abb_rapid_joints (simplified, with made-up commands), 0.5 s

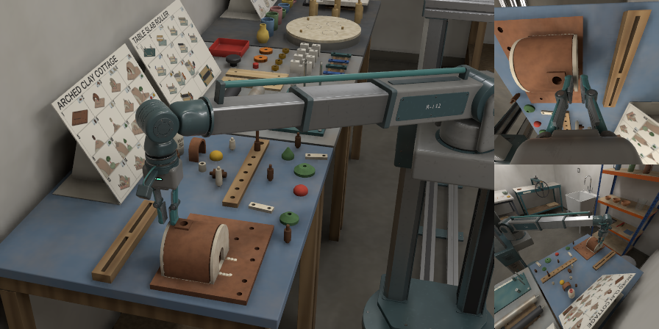R joints 48 98 199 199 1 -100 -49, 620 -621 125, -1 3 -100, 2 -100 -3, 12. Torso joints 592. Base. Camera 1691 -149 942, -83 -23 -51, -27 96 0
MoveAbsJ [47.7,98.1,199.1,199.1,0.8,-99.7,-48.8], v10, fine, tool0;
g_MoveTo 12.4;
Set_torso [591.9];
Set_base [0.0,0.0,0.0];

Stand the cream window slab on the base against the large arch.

MoveAbsJ [48.8,100.3,196.4,196.4,0.3,-102.0,-47.5], v30, fine, tool0;
g_MoveTo 52.4;
